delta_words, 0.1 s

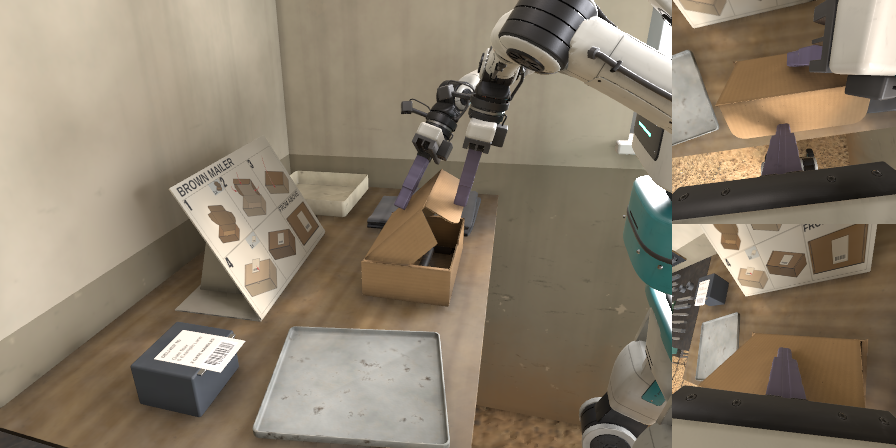R 124 382 998, -48 81 -33, 28 50 82, 0. L 234 350 920, -20 98 7, 33 0 95, 0. Base. Camera 537, -2 39 92, 100 5 0

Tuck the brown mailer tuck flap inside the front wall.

R right 2 down 3 near 1 tipright 1 L left 11 down 23 away 3 tipaway 0 B500500500
